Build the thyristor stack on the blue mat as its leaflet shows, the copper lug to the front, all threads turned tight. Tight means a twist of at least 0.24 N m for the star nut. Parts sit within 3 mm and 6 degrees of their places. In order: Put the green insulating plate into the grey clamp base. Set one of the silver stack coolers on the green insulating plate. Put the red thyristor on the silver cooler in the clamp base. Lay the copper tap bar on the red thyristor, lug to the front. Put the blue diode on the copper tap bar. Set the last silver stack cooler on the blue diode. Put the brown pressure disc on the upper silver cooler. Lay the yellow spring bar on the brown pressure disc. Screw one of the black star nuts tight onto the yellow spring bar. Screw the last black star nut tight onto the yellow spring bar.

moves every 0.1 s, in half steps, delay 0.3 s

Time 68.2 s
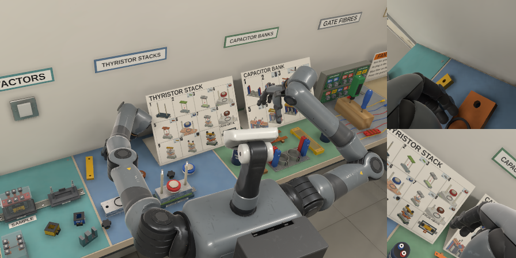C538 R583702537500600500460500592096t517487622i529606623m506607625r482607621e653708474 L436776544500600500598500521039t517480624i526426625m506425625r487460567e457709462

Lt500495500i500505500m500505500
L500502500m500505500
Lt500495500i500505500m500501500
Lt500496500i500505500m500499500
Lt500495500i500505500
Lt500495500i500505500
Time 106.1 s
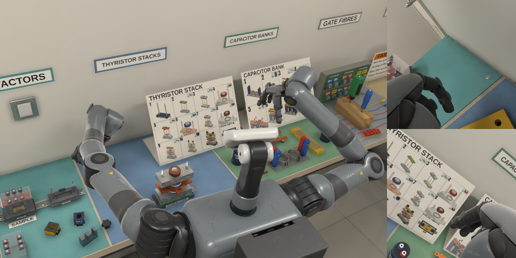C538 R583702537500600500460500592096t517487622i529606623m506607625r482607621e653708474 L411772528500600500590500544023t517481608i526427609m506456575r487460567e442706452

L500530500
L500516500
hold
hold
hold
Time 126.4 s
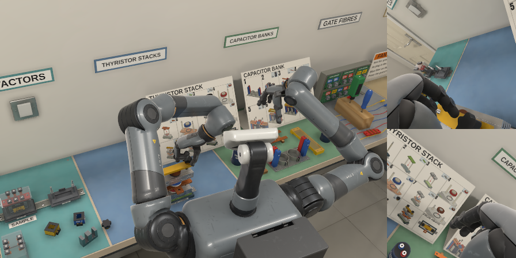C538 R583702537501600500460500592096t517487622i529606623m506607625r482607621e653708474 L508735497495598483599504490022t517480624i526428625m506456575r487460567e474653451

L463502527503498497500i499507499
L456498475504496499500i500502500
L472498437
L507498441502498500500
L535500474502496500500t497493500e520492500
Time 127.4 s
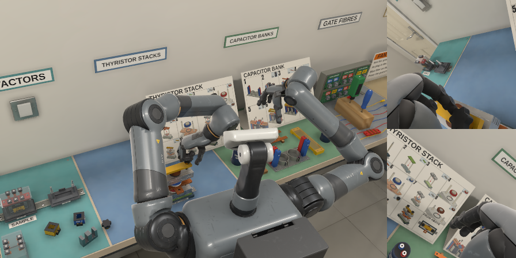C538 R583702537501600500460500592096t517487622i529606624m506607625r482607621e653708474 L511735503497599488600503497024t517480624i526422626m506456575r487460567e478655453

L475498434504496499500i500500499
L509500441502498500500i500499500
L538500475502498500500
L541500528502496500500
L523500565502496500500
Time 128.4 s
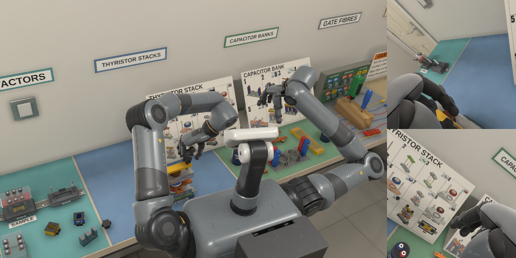C538 R583703538500600499460501592096t517487622i529606623m506607625r482607621e653708474 L507735507498600493600502503022t517480624i526427625m506456575r487460567e475655453

L538500475502496502500t498493499
L539500528502496500500t500497500
L521500565502496500500t500499500
L486502556504498499500t500501500
L459502519504498499500t500501500i499507499
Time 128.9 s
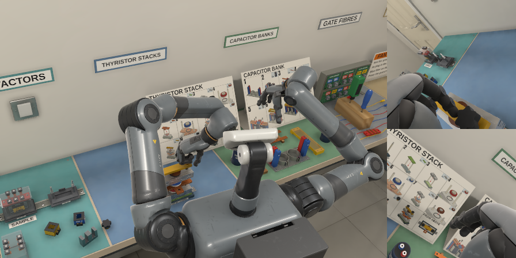C538 R583702537501600500460500592096t517487622i529606623m506607625r482607621e653708474 L511735499499600496600501507023t517479624i526424625m506456575r487460567e475653451

L460500468i500502500
L481498433504498499500
L516498443502496500500i500499500
L540500479502496500500t498493499e528494504
L538502531
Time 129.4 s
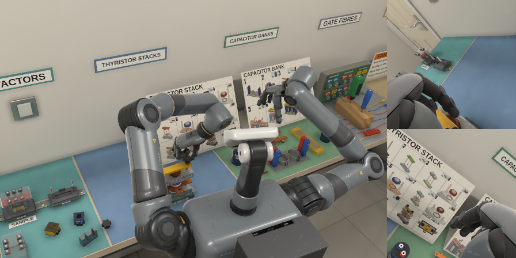C538 R583702537500600500460501592096t517487622i529606623m506607625r482607621e653708474 L505735500500600499600500509027t518486624i526428625m506456575r487460567e471652449

L521502565t500499500
L508502554
L503502522i499507499
Li499505499
Li500501500
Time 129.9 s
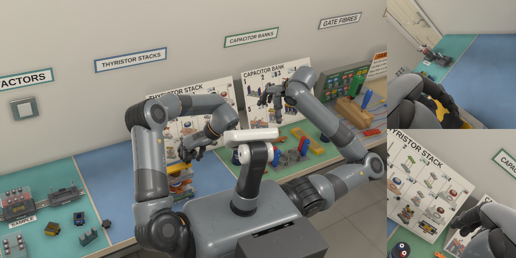C538 R583702537501600500460501592096t517487622i529606624m506607625r482607621e653708474 L512736506500600500599500511023t517480623i526425625m506456575r487460567e478655453

hold
hold
L474500504i500499500
L454498498
L459500464
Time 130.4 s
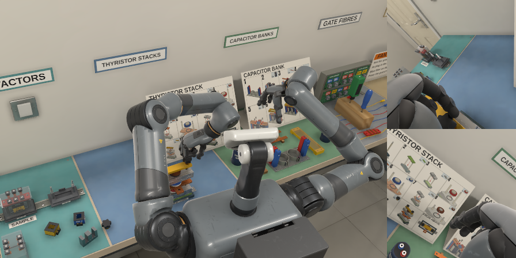C538 R583702537500600500460500592096t517487622i529606624m506607625r482607621e653708474 L512736506500600500599500511021t517480624i526428625m506456575r487460567e478655453

L484500436
L516500445
L540500479t498493499
L538500531
L517502566t500499500e536518525
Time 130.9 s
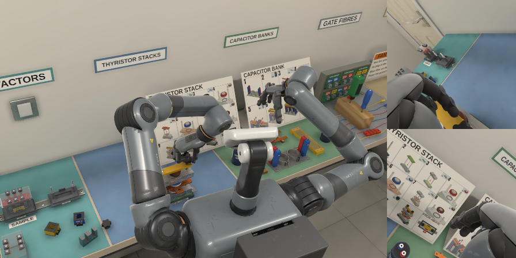C538 R583702537500600500460500592096t517487622i529606623m506607625r482607621e653708474 L507735497500600500599500511024t517482624i526427625m506456575r487460567e471652448

L484502557
L459502519t500501500i499507499
L462500467i500502500
L483498432
L516498443
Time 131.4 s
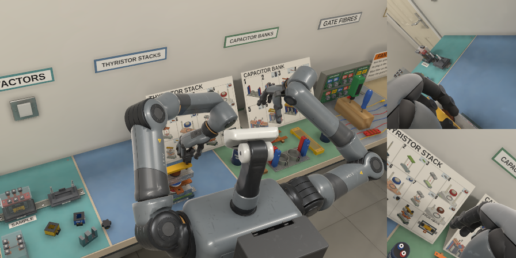C538 R583703538500600500460501592096t517487622i529606624m506607625r482607621e653708474 L508736506500600499599500511022t517480623i526427625m506456575r487460567e476654452

L541498481t498493500
L538500533t500497500
L517502566
L484502557
L459502519i499506499
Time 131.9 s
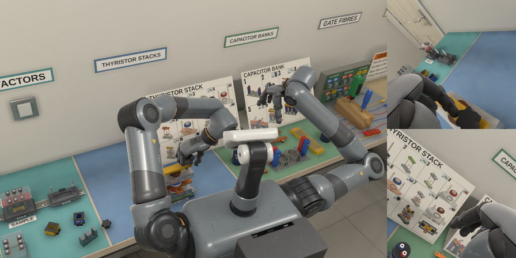C538 R583702537500600500460500592096t517487622i529606624m506607625r482607621e653708474 L511735499500600500599500511023t516480624i526424625m506456575r487460567e475653451

L462500467i500502500e468480474
L483498432
L516498443t498498500
L538500479t498494499
L538502531i500499500
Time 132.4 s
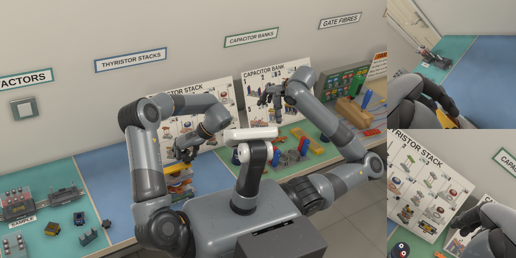C538 R583702537500600500460501592096t517487622i529606623m506607625r482607621e653708474 L505736500500600500599500510027t519485624i526428625m506456575r487460567e471652449

L517502566t500499500
L484500557
L459502519i499507499
L462500467i500503500
L483498434i500501500
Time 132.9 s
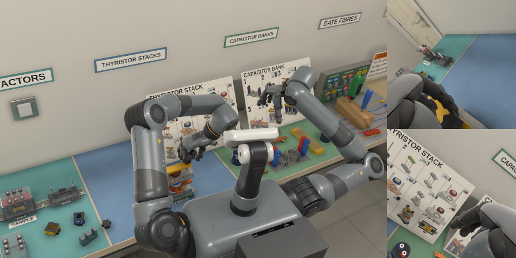C538 R583702538500600500460501592096t517487622i529606623m506607625r482607621e653708474 L510736506500600500599500511022t517480624i526425625m506456575r487460567e476655452

L516498443i500499500e500480484
L538500479t498493499
L538500531t499497500
L517500566t500499500
L482502557t500501500
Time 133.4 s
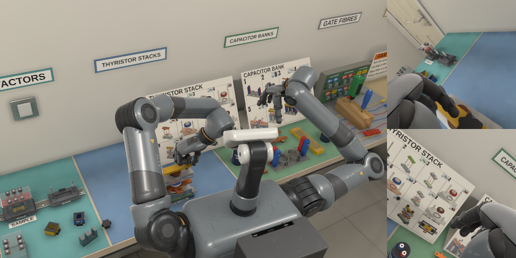C538 R583702537501600500460500592096t517487622i529606623m506607625r482607621e653708474 L509736497500600501599500511022t517480624i526427625m506456575r487460567e473651449

L460502521i499508500
L462500469i500502500
L483498434
L516498441
L539498475t496492499
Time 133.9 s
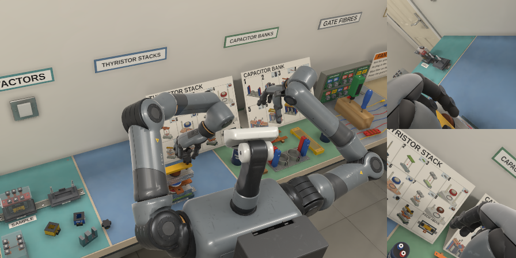C538 R583703538500600499460501592096t517487622i529606624m506607625r482607621e653708474 L506736504500600500599500511024t519483624i526428625m506456575r487460567e472653450

L537500529e541510519
L517502566t500499500
L484500559
L462502525i499506499
L474500485
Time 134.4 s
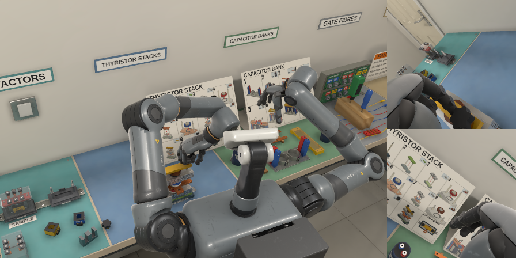C538 R583702537501600500460500592096t517487622i529606624m506607625r482607621e653708474 L511736503500600500599500511024t516480623i526422625m506456575r487460567e477654452

L502498463i500501500
L512498471i500499500
L508500490
hold
hold
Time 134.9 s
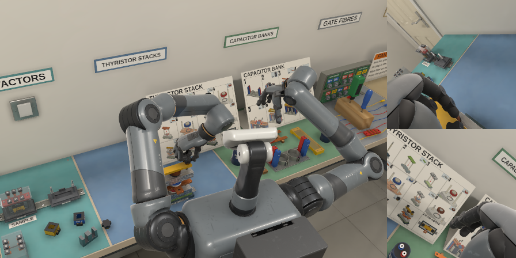C538 R583702537501600500460500592096t517487622i529606624m506607625r482607621e653708474 L508736501500600500599500511022t517481624i526428625m506456575r487460567e474653450

hold
hold
L502498498
hold
hold
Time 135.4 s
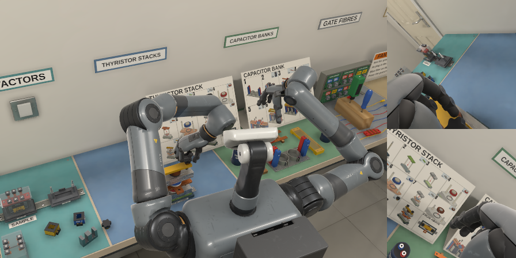C538 R583702537501600500460501592096t517487622i529606623m506607625r482607621e653708474 L508736502500600500599500511022t517480624i526427625m506456575r487460567e474653450

hold
hold
L500500498500504500500
L500500498500510500500t500497500i500502500
L500498498500518500500t500495500i500504500
L498498498500524502500t500495500
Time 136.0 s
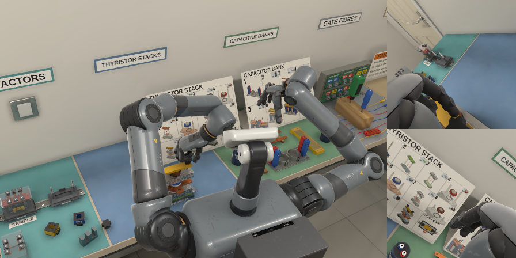C538 R583702537500600500460500592096t517487622i529606623m506607625r482607621e653708474 L508736501500600500600500510022t517480624i526427625m506456575r487460567e474653450

L498500500500524500500t500496500i500504500
L498500500500522500500t500499500i500504500
L498500500500524500500i500499500
L500500500500530500500t501489498i499509498m500500499r500500499e491488486
L500500500500534500500t502478494i498519494m500500497r500500497
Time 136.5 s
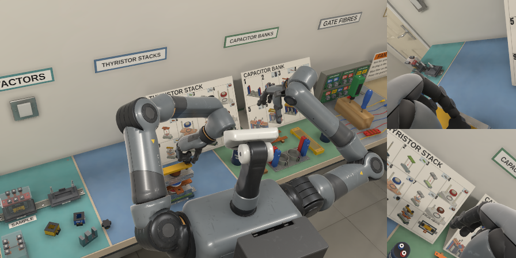C538 R583702537500600500460500592096t517487622i529606623m506607625r482607621e653708474 L508736501500600500599500490015t517476624i525432625m506456575r487460567e471651448

L498498500500536500500t503471490i498527489
L498498500500536500500m500500497r500500497
L498498500502536500500t502471490i497528489m500500497r500500497
L498498500502538500500m500500497r500500497
L498498500500538500500m500500497r500500497
